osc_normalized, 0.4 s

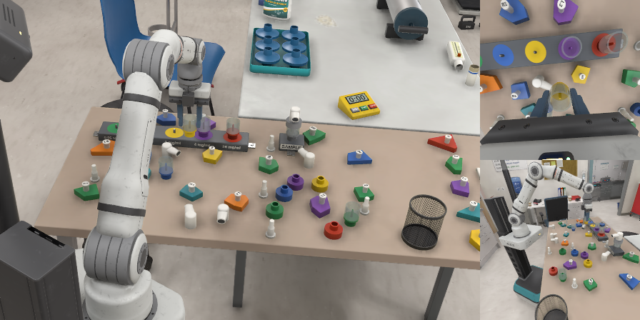R 620 217 125, 0 -1 -100, 48 -88 1, 40. Base. Camera -646 -695 1109, 70 41 -58, 54 -84 5

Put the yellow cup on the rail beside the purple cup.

[0.248, 0.470, -0.101, 0.000, 0.000, 0.000, 0.55, 0.000, 0.000, 0.000]
